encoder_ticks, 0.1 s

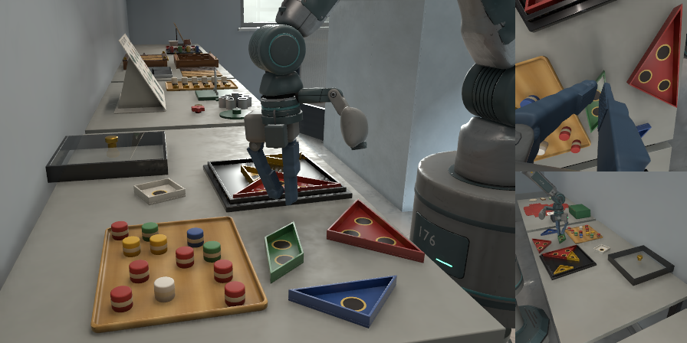R joints 5 25 115 3 45 -54, 491 -33 77, -8 5 -100, -72 69 9, 9. Torso joints 106. Base. Camera 854 653 394, -38 -86 -33, -91 41 0
2108,2329,3352,2083,2562,1435,9,106,0,0,2048

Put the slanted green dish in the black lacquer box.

2041,2364,3294,2092,2597,1291,9,106,0,0,2048
